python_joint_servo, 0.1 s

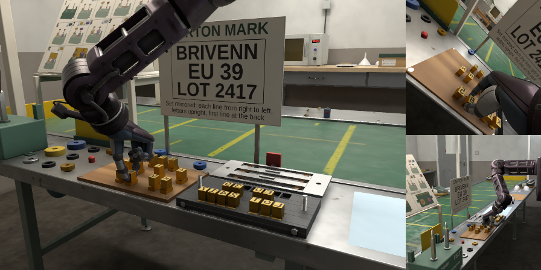R joints 94 3 -131 122 -140 79 -44, 387 36 24, 0 -2 -100, 100 -1 0, 5, tips 13 25 105, 14 50 106, 5 37 60, -8 34 53, -18 33 48. Torso joints 619. Base. Camera -54 -371 242, 84 48 -24, 49 -87 -1
arm.servo_j([1.643, 0.057, -2.282, 2.122, -2.443, 1.378, -0.764])
arm.gripper.move(0.005)
arm.move_thumb(0.013, 0.025, 0.105)
arm.move_index(0.014, 0.050, 0.106)
arm.move_middle(0.005, 0.037, 0.060)
arm.move_ring(-0.008, 0.034, 0.053)
arm.move_little(-0.018, 0.033, 0.048)
torso.move(0.619)
base.move(0.000, 0.000, 0.000)

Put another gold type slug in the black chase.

arm.servo_j([1.652, 0.059, -2.275, 2.128, -2.434, 1.379, -0.766])
arm.gripper.move(0.000)
arm.move_thumb(0.014, 0.033, 0.102)
arm.move_index(0.015, 0.042, 0.103)
arm.move_middle(0.005, 0.037, 0.058)
arm.move_ring(-0.008, 0.034, 0.051)
arm.move_little(-0.018, 0.033, 0.046)
